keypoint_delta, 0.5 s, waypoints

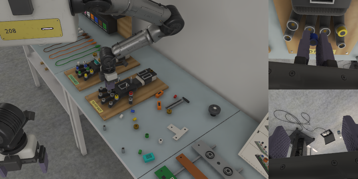R -296 622 387, 0 100 0, 99 0 12, 94. L -128 877 1008, 0 100 0, 46 0 -89, 15. Base. Camera 958, 0 67 74, 100 1 0

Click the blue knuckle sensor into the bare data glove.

R501500500499500499499500499 L494512505493500513507500487 B500500500
